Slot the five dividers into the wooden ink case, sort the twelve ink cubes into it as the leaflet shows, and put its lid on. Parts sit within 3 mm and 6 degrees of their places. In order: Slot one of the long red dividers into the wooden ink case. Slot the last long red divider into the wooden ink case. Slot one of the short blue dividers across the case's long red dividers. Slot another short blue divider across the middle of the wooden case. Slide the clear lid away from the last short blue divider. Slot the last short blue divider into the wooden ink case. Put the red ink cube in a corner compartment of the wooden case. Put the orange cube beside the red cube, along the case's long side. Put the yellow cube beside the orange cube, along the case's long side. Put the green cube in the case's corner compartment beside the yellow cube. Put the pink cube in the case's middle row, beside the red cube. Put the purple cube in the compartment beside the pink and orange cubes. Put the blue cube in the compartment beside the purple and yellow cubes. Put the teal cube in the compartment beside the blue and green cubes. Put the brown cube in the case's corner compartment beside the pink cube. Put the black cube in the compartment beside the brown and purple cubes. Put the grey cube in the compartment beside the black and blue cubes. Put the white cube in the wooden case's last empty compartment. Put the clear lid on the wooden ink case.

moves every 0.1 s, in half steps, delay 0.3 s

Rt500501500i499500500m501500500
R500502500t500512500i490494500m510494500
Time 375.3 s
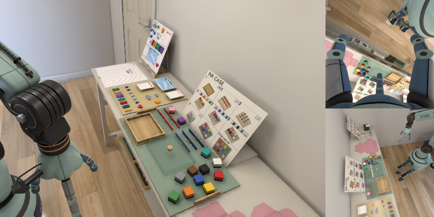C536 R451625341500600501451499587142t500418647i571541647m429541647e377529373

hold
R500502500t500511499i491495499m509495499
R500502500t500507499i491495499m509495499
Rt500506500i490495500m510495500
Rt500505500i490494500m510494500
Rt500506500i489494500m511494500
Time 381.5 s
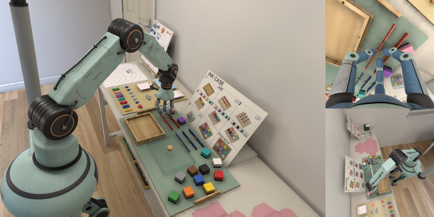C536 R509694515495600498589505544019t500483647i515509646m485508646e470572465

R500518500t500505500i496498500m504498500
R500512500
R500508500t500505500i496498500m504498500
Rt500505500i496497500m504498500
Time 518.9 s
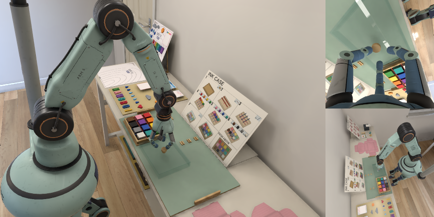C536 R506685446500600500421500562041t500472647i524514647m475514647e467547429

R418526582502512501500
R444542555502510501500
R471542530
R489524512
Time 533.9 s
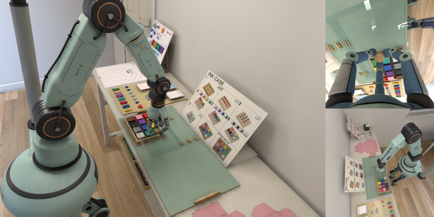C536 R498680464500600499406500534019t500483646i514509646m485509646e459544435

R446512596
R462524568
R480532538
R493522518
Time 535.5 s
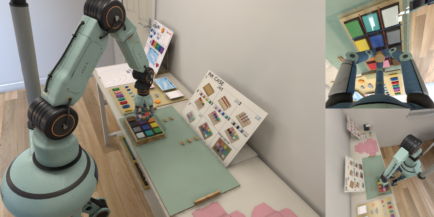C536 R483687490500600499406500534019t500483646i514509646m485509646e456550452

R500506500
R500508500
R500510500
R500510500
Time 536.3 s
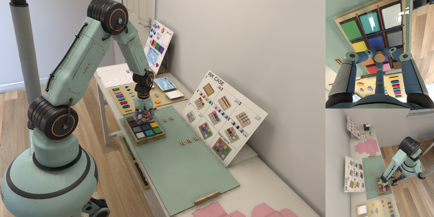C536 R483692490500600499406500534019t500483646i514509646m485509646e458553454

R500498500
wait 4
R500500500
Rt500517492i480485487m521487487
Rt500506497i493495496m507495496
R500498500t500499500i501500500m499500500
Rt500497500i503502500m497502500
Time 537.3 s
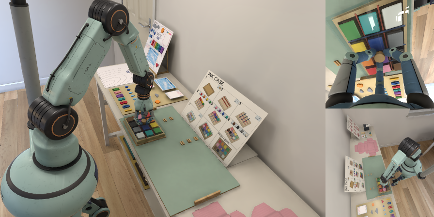C536 R483693490500600499406500534021t500481646i516509646m484509646e459554455

R500498500t500496500i504502500m496502500
R500496500t500493500i507504500m494504500
R498494499m495503500
R498492499
R500484500t500495500i505503500m495503500
R500466500t500489500i510506500m490506500
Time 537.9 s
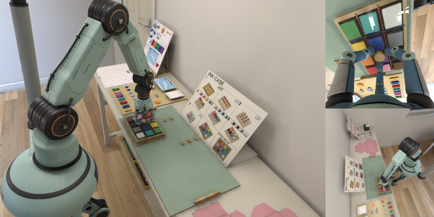C536 R483692490500600499406500534032t500476647i520512646m479512646e459553454

R497446497m490505500
R485426492
R475412486t500497500
R463410481
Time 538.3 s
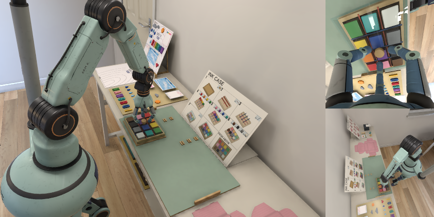C536 R483686490500600499406500534049t500467647i528516647m472516646e457551452

R459414480
R463426481
R471442485
R484470491
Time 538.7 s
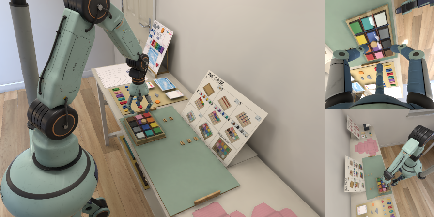C536 R476666487500600500406500534060t500462647i533519647m467519646e444538437

hold
R502500501
hold
hold
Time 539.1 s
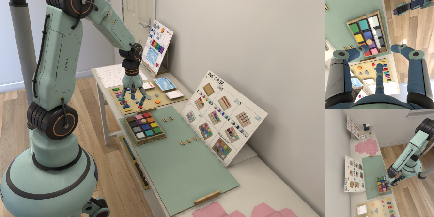C536 R472658484500600499406500534060t500462647i533519647m467519646e438534431

hold
hold
hold
hold
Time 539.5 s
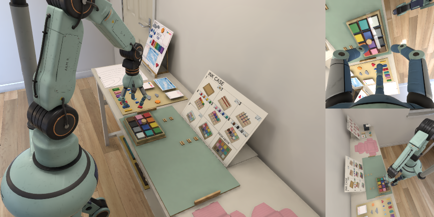C536 R472658484500600499406500534060t500462647i533519647m467519646e439534431

hold
hold
hold
hold
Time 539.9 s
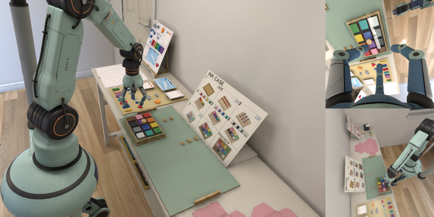C536 R472658485500600499406500534060t500462647i533519647m467519646e439534431

hold
hold
hold
hold
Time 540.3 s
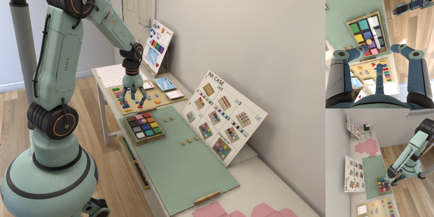C536 R472658485500600499406500534060t500462647i533519647m467519646e439534431

done
